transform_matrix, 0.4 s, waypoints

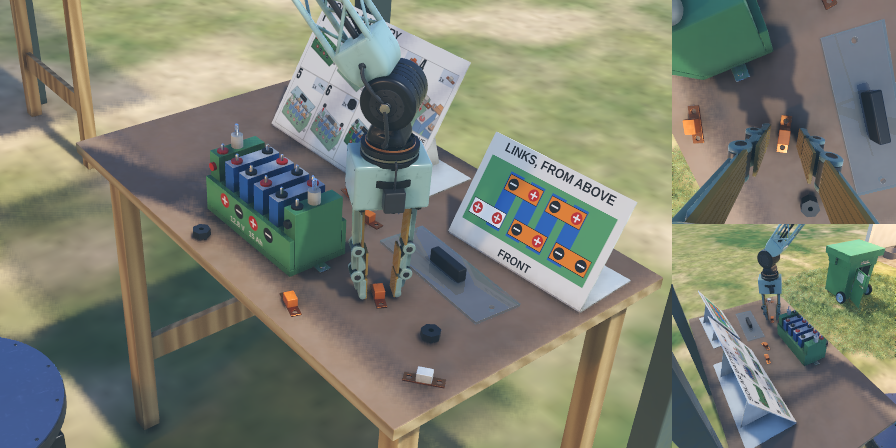R 548 -762 833, -1 0 -100, 87 -48 -1, 44. Base. Camera -320 -1713 1787, 53 65 -55, 79 -61 3
matrix: 0.485 0.875 -0.008 0.548 0.875 -0.485 0.004 -0.762 -0.001 -0.009 -1.000 0.833; gripper: 0.044
base: 0.000 0.000 0.000

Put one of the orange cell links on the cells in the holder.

matrix: 0.477 0.879 -0.005 0.548 0.879 -0.477 -0.001 -0.762 -0.003 -0.004 -1.000 0.827; gripper: 0.004
base: 0.000 -0.001 0.000
